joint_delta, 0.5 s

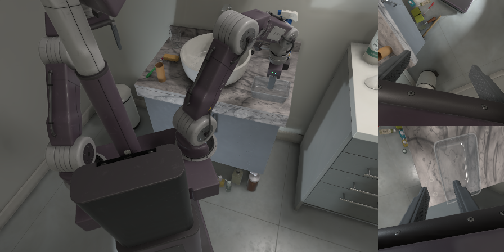R joints 66 26 95 11 46 53, 277 -581 976, 22 -15 -96, 79 -55 26, 46. L joints -18 34 35 0 111 34, 452 55 1161, 0 0 -100, -26 97 0, 110. Torso joints 619. Camera -414 -90 1665, 63 -11 -77, -25 -97 -7

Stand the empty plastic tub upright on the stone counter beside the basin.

done
